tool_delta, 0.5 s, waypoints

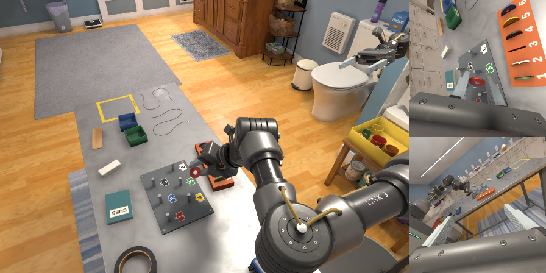R 547 451 857, -87 20 -44, -36 36 86, 110. L -18 604 511, -61 73 31, 74 67 -10, 35. Camera 1566, 0 68 73, 100 0 0

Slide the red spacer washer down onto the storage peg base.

R500499500 L438483511473466553495
